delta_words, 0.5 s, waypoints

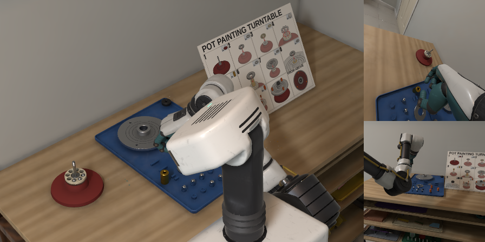R -19 1052 1205, 0 100 1, -100 0 4, 10, tips 17 29 106, 17 65 108, 6 44 74, -10 40 66, -21 39 59. Base. Camera 1930, 0 62 79, 100 0 0

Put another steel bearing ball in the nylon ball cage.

R right 22 down 1 near 2 ccw 1t500499500i500500500m500500500r500500499l499500500 B500500500
